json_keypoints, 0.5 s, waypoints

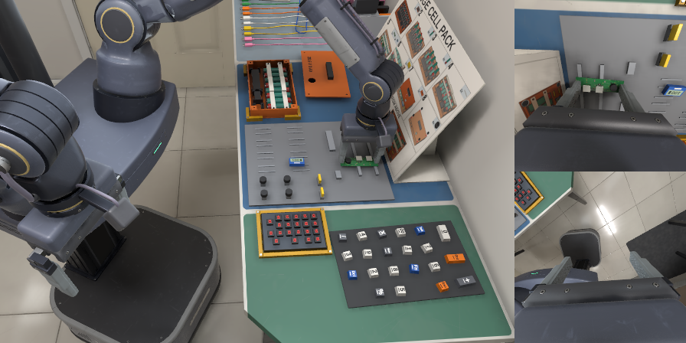R 327 -263 277, 0 0 -100, 0 -100 0, 110. L 593 269 28, 0 0 -100, -92 -40 0, 72. Base. Camera 629 -432 777, -25 58 -77, 92 40 1
{"right": {"points": [327.2, -262.8, 397.0, 327.0, -197.9, 277.0, 327.0, -327.9, 277.0]}, "left": {"points": [592.9, 269.5, 148.3, 550.7, 250.7, 28.4, 635.1, 287.5, 28.3]}, "base": [0.0, 0.0, 0.000]}

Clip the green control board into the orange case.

{"right": {"points": [327.4, -262.8, 396.9, 327.1, -197.9, 276.9, 327.1, -327.9, 277.0]}, "left": {"points": [592.9, 269.6, 156.5, 559.4, 254.7, 36.6, 626.1, 283.8, 36.5]}, "base": [0.0, -0.1, 0.000]}
